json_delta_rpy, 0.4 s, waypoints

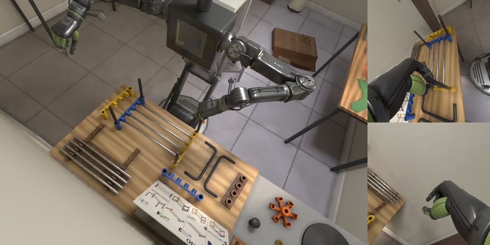R 498 -360 403, 42 0 -91, 89 18 42, 7, tips 15 31 125, 16 63 125, 6 43 74, -10 40 66, -22 39 59. L 324 246 258, 1 1 -100, -49 87 0, 7, tips 15 -36 123, 23 -59 125, 6 -57 125, -10 -43 56, -21 -40 53. Base. Camera 793 339 1037, -43 -17 -89, -55 83 11

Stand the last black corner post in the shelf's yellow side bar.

{"right": {"position": {"x": 0.2, "y": 0.0, "z": -0.1}, "thumb": {"thumb_x": 0.6, "thumb_y": 0.3, "thumb_z": -0.7}, "index": {"index_x": -0.1, "index_y": 0.1, "index_z": 0.0}, "middle": {"middle_x": 0.0, "middle_y": 0.1, "middle_z": 0.2}, "ring": {"ring_x": 0.0, "ring_y": 0.0, "ring_z": 0.1}, "little": {"little_x": 0.3, "little_y": 0.0, "little_z": -0.3}}, "left": {"position": {"x": 0.6, "y": 2.6, "z": -0.8}, "rotation": {"roll": -1.1, "pitch": -0.3, "yaw": 0.0}, "grip": 0.00, "thumb": {"thumb_x": 0.7, "thumb_y": -13.4, "thumb_z": -4.9}, "index": {"index_x": -1.1, "index_y": 8.3, "index_z": -2.7}, "middle": {"middle_x": -0.3, "middle_y": 5.9, "middle_z": -2.4}, "ring": {"ring_x": -0.2, "ring_y": 0.2, "ring_z": 0.0}, "little": {"little_x": 0.7, "little_y": 0.3, "little_z": 0.5}}}
